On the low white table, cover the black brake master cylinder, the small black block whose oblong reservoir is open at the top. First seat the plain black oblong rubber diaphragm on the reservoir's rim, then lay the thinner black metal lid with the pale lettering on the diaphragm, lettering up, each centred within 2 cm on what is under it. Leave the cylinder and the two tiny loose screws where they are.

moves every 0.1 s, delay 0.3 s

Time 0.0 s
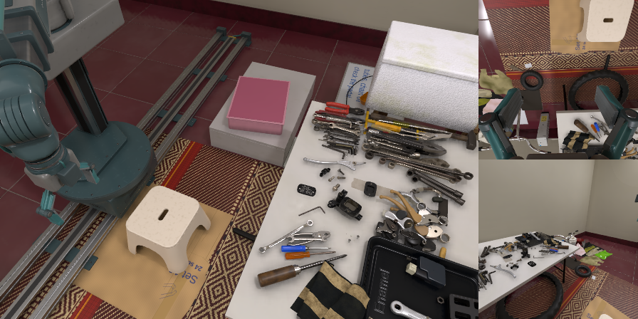C549 R416639347500600500539500592096e406581370

hold
R507502502500502500500
R518505505500504500493
R534509510500508500500
R548512515500511500494
R557514518500514500500
R562515519500515500495
R564515519500515500500
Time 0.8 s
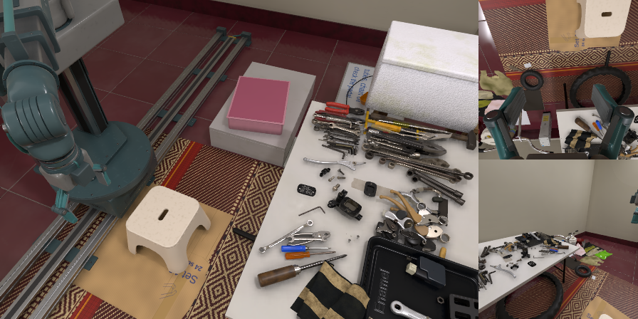C549 R423641349500600500544500590088e411583371

R564516519500515499496
R564516520500515499500
R564516520500516499496
R564515520500516499500
R564516519500515499495
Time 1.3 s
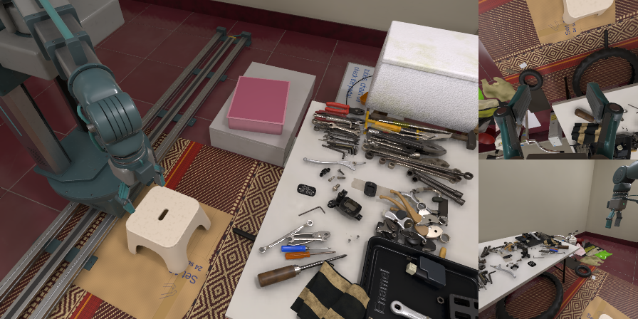C549 R450648357499600500563501577077e434588377

R564515519501515499500
R564516519501515500496
R564516519500515500500
R564516520500515500496
R564516520500515499500
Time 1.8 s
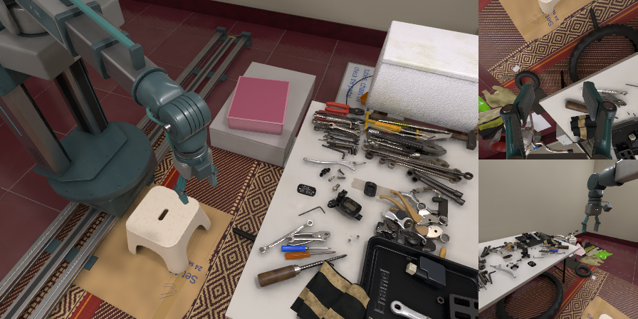C549 R478655365500600500580500560066e458594382

R564515520500515499495
R564515519500516499500
R564515519500516499500
R564516519500515499500
R563516520501515500500
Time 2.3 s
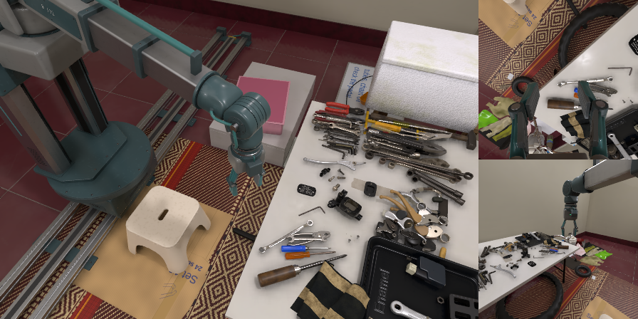C549 R507662373499600500591501541054e484600387

R563516520501515500500
R564516520500515500497
R564516520500515499500
R564516519500515499500
R564516519500515499500
